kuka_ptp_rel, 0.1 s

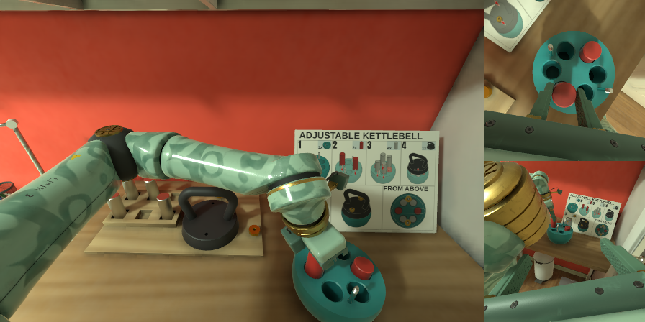R joints -42 -2 112 138 -62 121 -114, 107 -347 282, 80 57 -19, 59 -72 35, 110. L joints 104 23 -90 114 -131 87 22, 476 -13 145, 29 -30 -91, -72 -69 0, 35. Torso joints 243. Base. Head 22 31. Camera 191 33 500, 79 32 -52, 37 -93 0

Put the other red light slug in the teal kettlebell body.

L: PTP_REL {A1 -1.34, A2 -0.05, A3 -0.92, A4 -0.14, A5 -1.40, A6 -0.99, A7 0.58}
L: GRIP(29.0)
